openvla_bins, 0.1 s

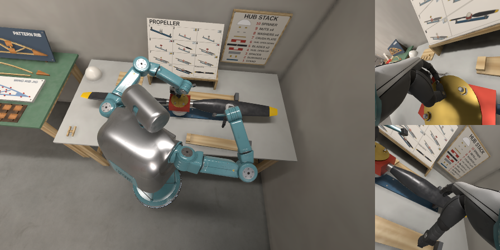R 230 -50 1067, -4 47 88, 31 -83 46, 96, tips 15 -22 118, 21 115 118, 4 117 120. L -87 -212 1280, -5 48 88, 73 62 -30, 2, tips 19 -33 106, 21 -58 109, 7 -43 72. Base. Camera 1199, 4 -47 -88

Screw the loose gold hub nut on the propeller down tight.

128 128 128 128 128 128 255 128 128 128 128 128 128 128 128 128 128 128 128 127 135 139 0 128 128 128 128 128 128 128 128 127 128 128 128
